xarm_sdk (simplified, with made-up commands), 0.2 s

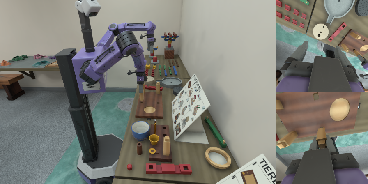R 397 -79 917, 0 0 -100, -25 -97 0, 29. L 557 319 1117, -1 1 -100, 0 -100 -1, 94. Base. Camera 247 -1053 1434, 11 87 -47, 99 -15 -4
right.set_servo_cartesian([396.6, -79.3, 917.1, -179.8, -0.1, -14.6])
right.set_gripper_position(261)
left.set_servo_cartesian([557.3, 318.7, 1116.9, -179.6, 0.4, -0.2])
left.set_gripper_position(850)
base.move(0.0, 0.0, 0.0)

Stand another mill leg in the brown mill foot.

right.set_servo_cartesian([396.1, -79.5, 911.6, -179.8, -0.2, -14.5])
right.set_gripper_position(173)
left.set_servo_cartesian([557.2, 318.6, 1117.0, -179.6, 0.4, -0.2])
base.move(0.1, 0.0, 0.0)
